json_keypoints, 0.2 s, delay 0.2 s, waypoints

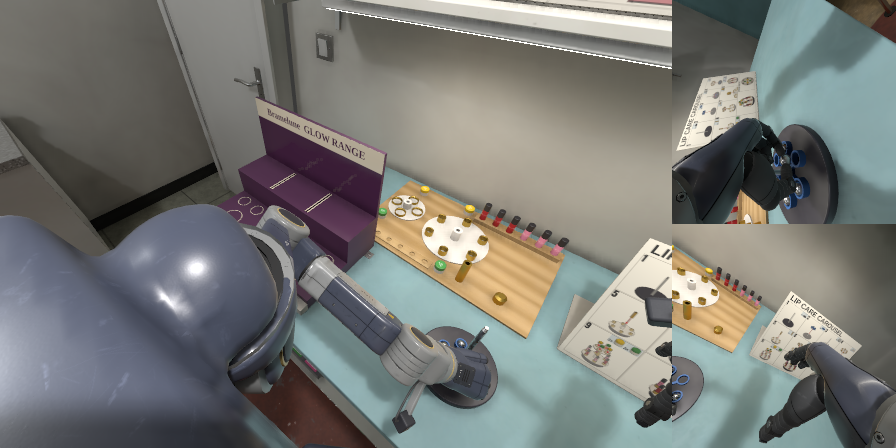R 479 -116 275, 0 0 -100, 100 0 0, 96, tips 15 -12 123, 21 106 124, 4 106 125, -13 107 122, -28 104 102. L 403 54 42, 45 20 -87, -41 91 0, 5, tips 18 -32 107, 18 -60 108, 6 -44 66, -10 -42 58, -21 -41 53. Base. Head 51 46. Camera 85 63 685, 44 54 -72, 77 -63 0
{"right": {"points": [479.5, -115.9, 394.8, 421.2, -116.1, 275.0, 537.2, -116.1, 274.7], "thumb": [15.0, -12.0, 123.1], "index": [21.1, 105.6, 124.2], "middle": [3.9, 106.3, 125.3], "ring": [-12.5, 106.7, 121.6], "little": [-28.1, 104.4, 102.2]}, "left": {"points": [349.0, 29.6, 146.4, 398.2, 65.0, 42.1, 408.3, 42.4, 42.2], "thumb": [18.2, -32.3, 106.7], "index": [18.0, -59.7, 108.3], "middle": [6.2, -44.4, 66.0], "ring": [-10.1, -42.1, 58.4], "little": [-21.5, -40.5, 52.9]}, "base": [0.0, 0.0, 0.000], "head": [0.883, 0.797]}

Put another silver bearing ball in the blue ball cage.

{"right": {"points": [480.0, -116.5, 395.1, 421.9, -116.7, 275.1, 537.9, -116.8, 275.0]}, "left": {"points": [350.6, 27.1, 132.2, 400.6, 61.5, 28.2, 409.0, 43.3, 28.1], "thumb": [18.1, -35.4, 104.6], "index": [18.5, -55.6, 106.3], "middle": [6.2, -44.5, 66.3], "ring": [-10.6, -42.6, 57.1], "little": [-21.4, -40.6, 52.2]}, "base": [0.4, -0.3, 0.001], "head": [0.873, 0.791]}
